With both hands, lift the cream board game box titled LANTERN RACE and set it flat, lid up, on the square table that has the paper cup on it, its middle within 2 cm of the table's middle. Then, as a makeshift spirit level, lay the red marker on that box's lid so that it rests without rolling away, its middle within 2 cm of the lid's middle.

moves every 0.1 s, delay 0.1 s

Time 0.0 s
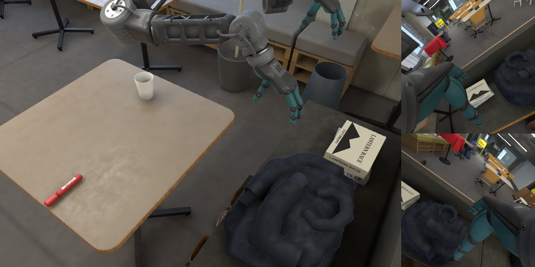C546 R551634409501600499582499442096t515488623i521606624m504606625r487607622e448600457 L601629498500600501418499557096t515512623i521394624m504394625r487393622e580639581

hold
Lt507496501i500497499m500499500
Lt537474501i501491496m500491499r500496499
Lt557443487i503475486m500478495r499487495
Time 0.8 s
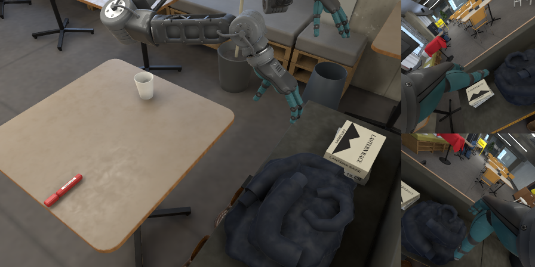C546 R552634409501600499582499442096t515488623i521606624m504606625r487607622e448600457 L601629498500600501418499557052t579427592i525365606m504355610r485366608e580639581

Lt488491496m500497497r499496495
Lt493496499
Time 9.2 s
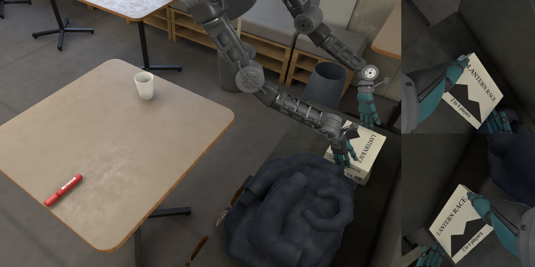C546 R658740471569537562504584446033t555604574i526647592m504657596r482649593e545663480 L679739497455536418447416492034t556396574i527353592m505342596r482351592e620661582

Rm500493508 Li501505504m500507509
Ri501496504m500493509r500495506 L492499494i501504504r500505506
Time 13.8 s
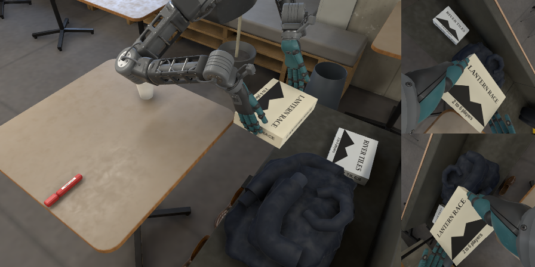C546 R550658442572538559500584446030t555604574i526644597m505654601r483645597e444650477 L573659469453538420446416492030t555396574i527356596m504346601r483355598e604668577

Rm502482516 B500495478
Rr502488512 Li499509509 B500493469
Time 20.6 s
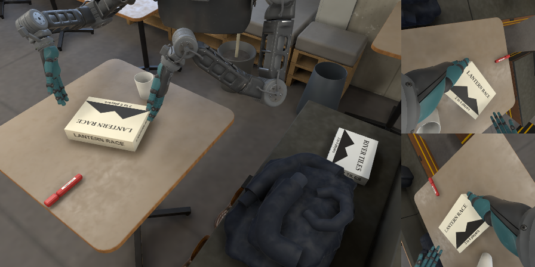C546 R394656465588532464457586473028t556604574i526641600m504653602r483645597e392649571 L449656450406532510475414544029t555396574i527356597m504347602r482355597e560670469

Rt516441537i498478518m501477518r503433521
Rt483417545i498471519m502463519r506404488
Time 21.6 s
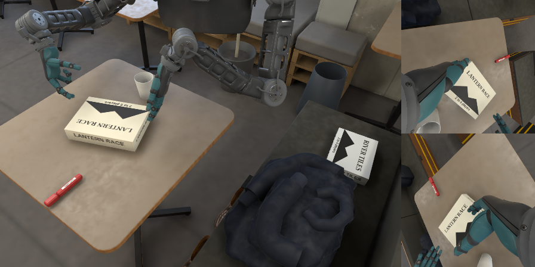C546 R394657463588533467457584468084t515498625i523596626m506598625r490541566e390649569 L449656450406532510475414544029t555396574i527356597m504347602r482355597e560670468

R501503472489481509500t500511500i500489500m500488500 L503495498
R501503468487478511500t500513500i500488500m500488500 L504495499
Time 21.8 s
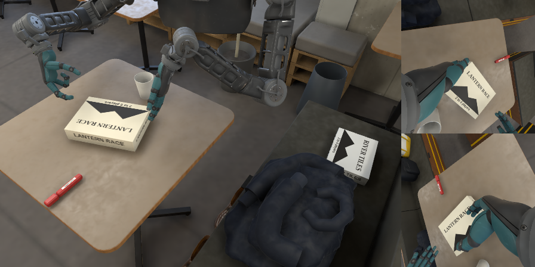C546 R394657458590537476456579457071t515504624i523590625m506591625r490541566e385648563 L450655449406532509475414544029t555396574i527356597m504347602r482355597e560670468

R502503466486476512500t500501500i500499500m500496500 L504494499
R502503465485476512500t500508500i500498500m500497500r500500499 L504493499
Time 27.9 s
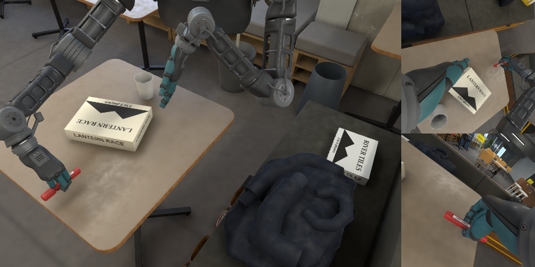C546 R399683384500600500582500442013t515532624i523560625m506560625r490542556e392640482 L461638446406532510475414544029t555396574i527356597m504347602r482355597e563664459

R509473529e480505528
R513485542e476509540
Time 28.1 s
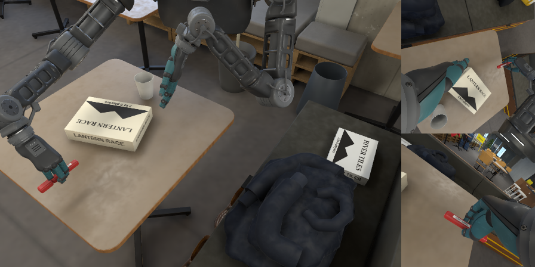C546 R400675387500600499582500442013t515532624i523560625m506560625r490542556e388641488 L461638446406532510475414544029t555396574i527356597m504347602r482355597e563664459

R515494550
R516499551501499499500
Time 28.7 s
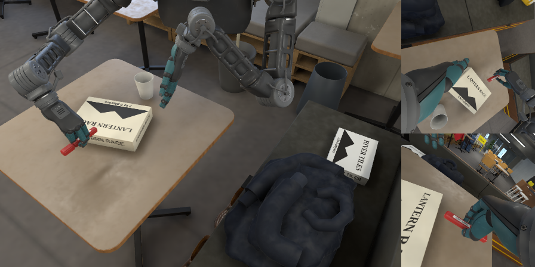C546 R410672418500600499582500443013t515532624i523560625m506560625r490542556e375643518 L461638446406532510475414544029t555396574i527356597m504347602r482355597e563664459

R515500550
R515500548
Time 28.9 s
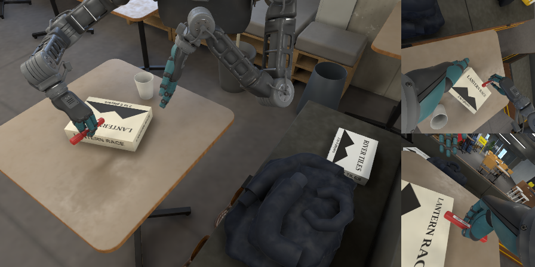C546 R413672429500600499582500443013t515532624i523560625m506560625r490542556e372640528 L461638446406532510475414544029t555396574i527356597m504347602r482355597e563664459

R514501546e491480542
R512505540
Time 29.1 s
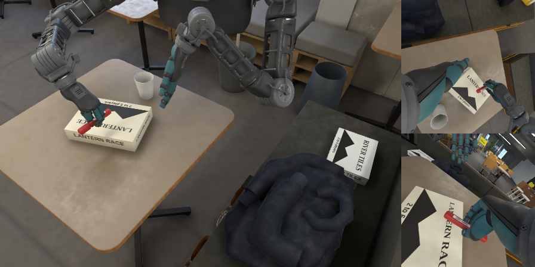C546 R416672437500600499582500443013t515532624i523560625m506560625r490542556e371638533 L461638446406532510475414544029t555396574i527356597m504347602r482355597e563664459

R510512532
R507517522
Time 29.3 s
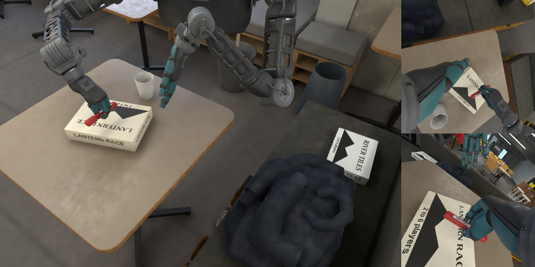C546 R419673446500600499583500443013t515532624i523560625m506560625r490542556e370634542 L461638446406532510475414544029t555396574i527356597m504347602r482355597e563664459

R504519512
R501518505
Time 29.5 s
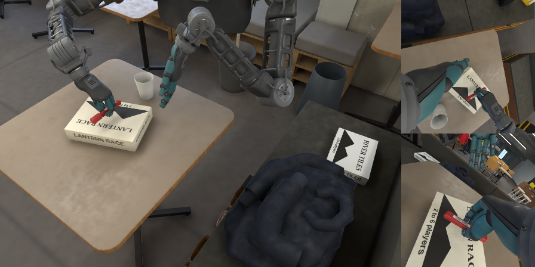C546 R421678451500600499583500444013t515532624i523560625m506560625r490542556e371634548 L461638446406532510475414544029t555396574i527356597m504347602r482355597e563664459

R500514501
R500509500 L500500500
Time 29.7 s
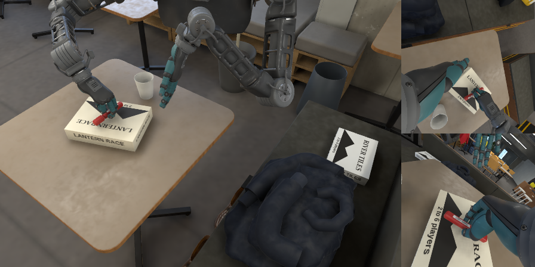C546 R421681452500600500583500444013t515532624i523560625m506560625r490542556e371634548 L461638446406532510475414544029t555396574i527356597m504347602r482355597e563664459

hold
hold
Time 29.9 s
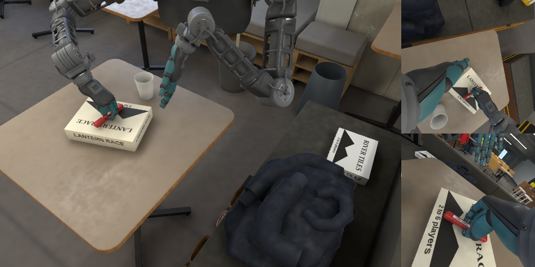C546 R421683452500600500583499444013t515532624i523560625m506560625r490542556e371635548 L461638446406532509475414544029t555396574i527356597m504347602r482355597e563664459

Rt502513496i499493497m499494497r500501500
Rt501505499i500497499m500498499
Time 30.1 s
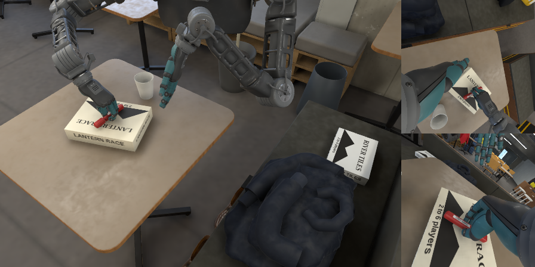C546 R421683452500600500583500444013t515532624i523560625m506560625r490542556e371635548 L461638446406532509475414544029t555396574i527356597m504347602r482355597e563664459

Rt500499500i500501500m500501500r500499500
Rt500497500i500503500m500503500r500499500
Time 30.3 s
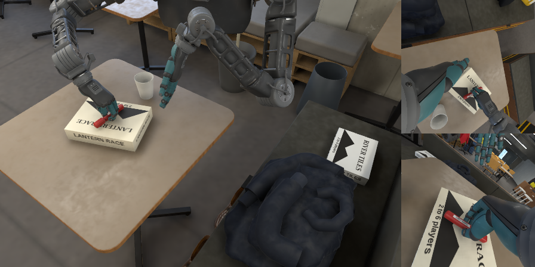C546 R421683452500600500583500444014t516532624i523561625m506561625r490543556e371635548 L461638446406532509475414544029t555396574i527356597m504347602r482355597e563664459

Rt500495500i500505500m500505500
Rt500489500i500511500m500511500r500499504
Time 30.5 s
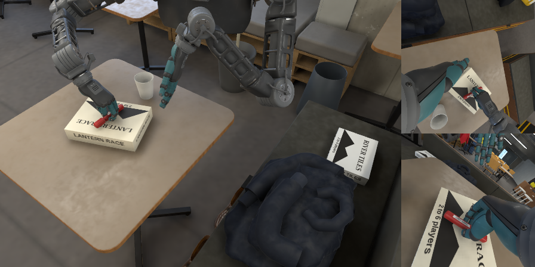C546 R421683452500600500583500444018t516530624i523563625m506563625r490542556e371635548 L461638446406532509475414544029t555396574i527356597m504347602r482355597e563664459

Rt499488500i500509500m500509500r500499505
Rt499489500i500505500r500500506
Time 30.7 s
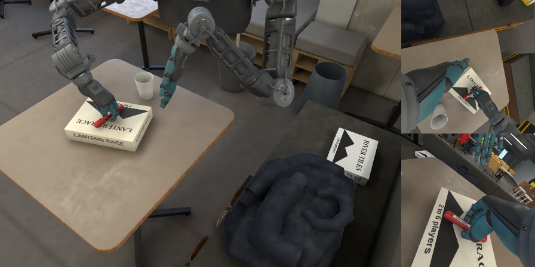C546 R421683452500600500583500444030t516524624i523570625m506570625r490541558e371635548 L461638446406532509475414544029t555396574i527356597m504347602r482355597e563664459

Rr500499506
Rt500499500
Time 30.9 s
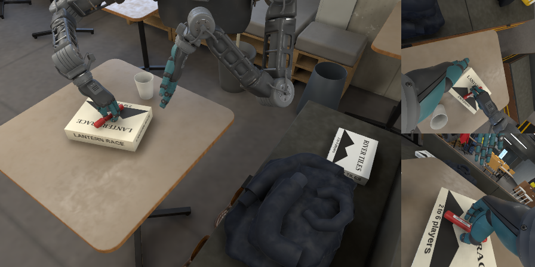C546 R421683452500600500583500444040t515518624i523572625m506573625r490541562e371635548 L461638446406532509475414544029t555396574i527356597m504347602r482355597e563664459

hold
R500493500t501504500i500499500m500499500r500500501
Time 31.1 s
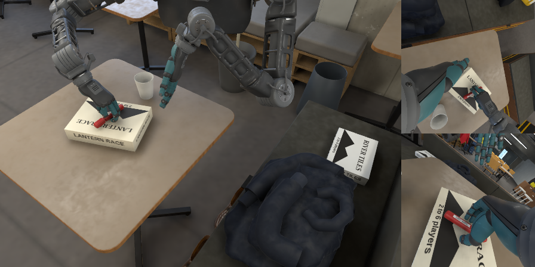C546 R421683452500600500583500444041t515517624i523572625m506573625r490540565e371635548 L461638446406532509475414544029t555396574i527356597m504347602r482355597e563664459

R500485500t501510499i500497499m500497499r500500499
R500477500t501515498i500494499m500494499r500500497
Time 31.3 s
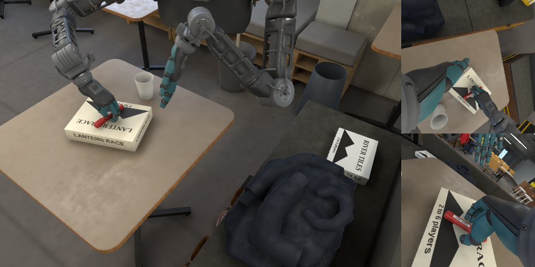C546 R421681452500600500583500444038t515519624i523572625m506572625r490540565e371634548 L461638446406532509475414544029t555396574i527356597m504347602r482355597e563664459

R501472500t500500501i500501500m500501500r500500501
R502466502t499495501m500503501
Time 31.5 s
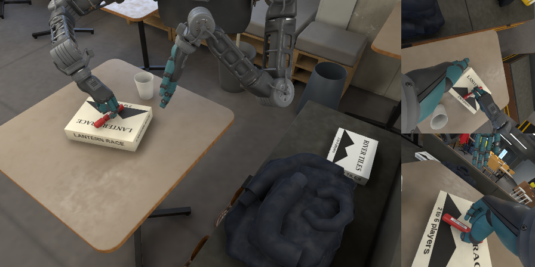C546 R421677452500600500583500444028t516526623i523569625m506570624r490540564e370633548 L461638446406532509475414544029t555396574i527356597m504347602r482355597e563664459

R504461503
R505460504t500497500
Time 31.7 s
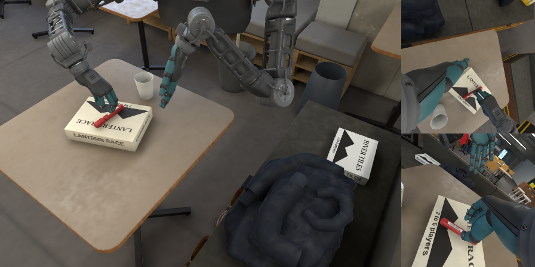C546 R421668453500600500583500444034t515523624i523571625m506572625r490540566e369630547 L461638446406532510475414544029t555396574i527356597m504347602r482355597e563664459

R506462505
R506468505
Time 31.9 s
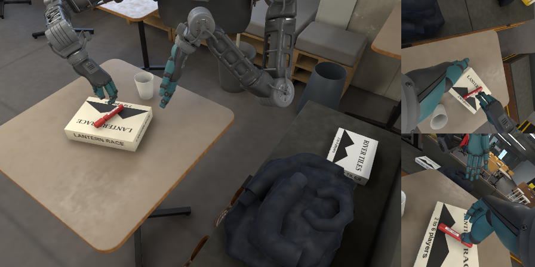C546 R422660453500600499583500444036t515521624i523572625m506572625r490540566e368628546 L461638446406532510475414544029t555396574i527356597m504347602r482355597e563664459

R505474505
R503484503
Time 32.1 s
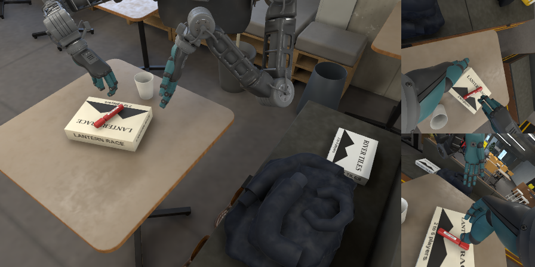C546 R424655454500600499583500444036t515521624i523572625m506572625r490540566e367627546 L461638446406532510475414544029t555396574i527356597m504347602r482355597e563664459

hold
hold
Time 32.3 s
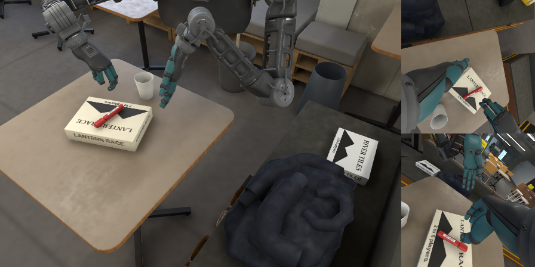C546 R424650455500600500583500444036t515521624i523572625m506572625r490540566e367626545 L461638446406532510475414544029t555396574i527356597m504347602r482355597e563664459

hold
hold
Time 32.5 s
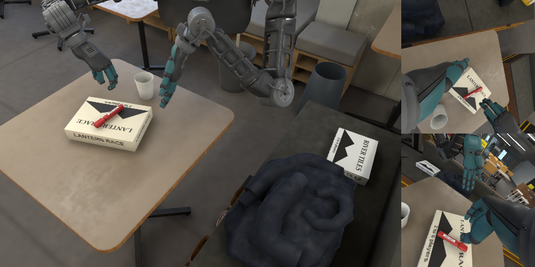C546 R424651455500600500583500444036t515521624i523572625m506572625r490540566e367626545 L461638446406532509475414544029t555396574i527356597m504347602r482355597e563664459

hold
hold
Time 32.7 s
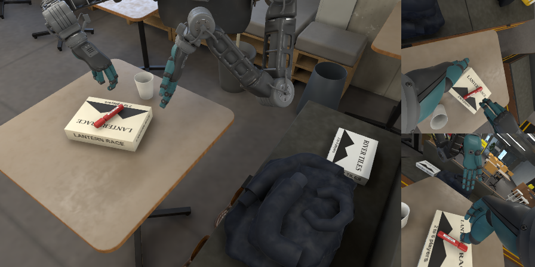C546 R424651455500600500583500444036t515521624i523572625m506572625r490540566e367626545 L461638446406532509475414544029t555396574i527356597m504347602r482355597e563664459

hold
hold
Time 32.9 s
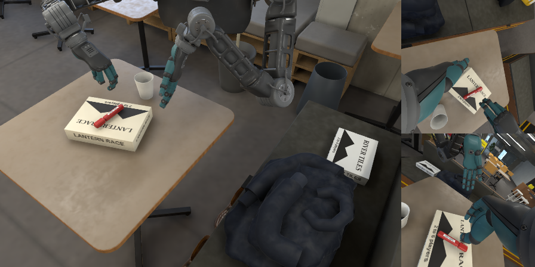C546 R424651455500600500583500444036t515521624i523572625m506572625r490540566e367626545 L461638446406532509475414544029t555396574i527356597m504347602r482355597e563664459

hold
hold
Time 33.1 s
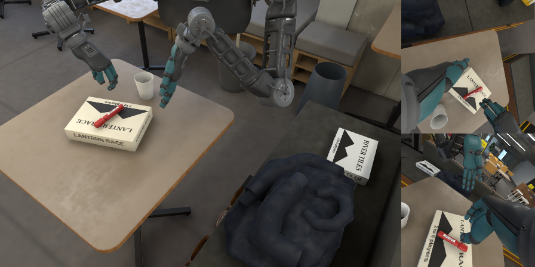C546 R424651455500600500583500444036t515521624i523572625m506572625r490540566e367626545 L461638446406532509475414544029t555396574i527356597m504347602r482355597e563664459

done
